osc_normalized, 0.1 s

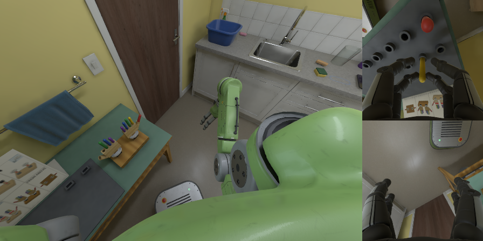R 380 -341 262, 0 0 -100, 0 100 0, 126, tips 18 -74 147, 18 74 147, -18 74 147, -18 -74 147. L 73 736 87, 26 0 -97, -2 100 0, 32, tips 19 24 147, 18 -24 147, -18 -14 147, -18 14 147. Base. Camera 96 -23 852, 51 -20 -84, -36 -93 0

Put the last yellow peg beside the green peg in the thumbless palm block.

[0.000, 0.000, 0.000, 0.000, 0.000, 0.000, -1.00, 0.000, 0.000, 0.000, 0.000, 0.000, 0.000, 0.000, 0.000, 0.000, 0.000, 0.000, 0.000, 0.000, 0.000, 0.000, 0.000, 0.000, 0.000, 0.49, 0.000, 0.000, 0.000, 0.000, 0.000, 0.000, 0.000, 0.023, 0.002, 0.000, -0.024, 0.001, 0.000, 0.000, 0.000]
